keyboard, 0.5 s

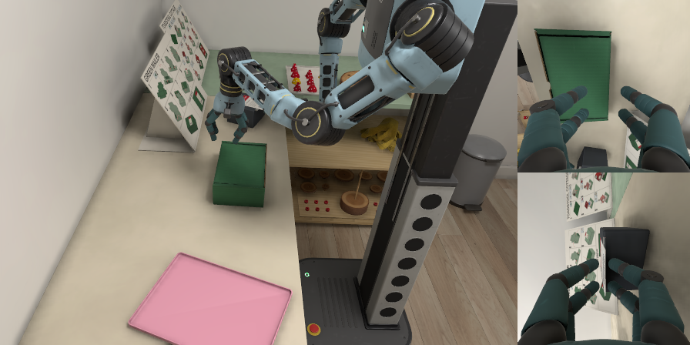R 73 720 1378, -92 9 38, 8 100 -3, 12, tips 18 -14 131, 19 14 131, -19 13 131, -19 -14 131. L -64 624 1008, -10 99 0, -99 -10 4, 44, tips 19 30 130, 19 -30 131, -19 -30 131, -19 30 130. Base. Camera 1558, 3 60 80, 100 -5 0

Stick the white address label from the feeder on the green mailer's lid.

R> a1 r1 x8 thumb 0 5 0 index 0 -5 0 middle 0 -5 0 ring 0 5 0
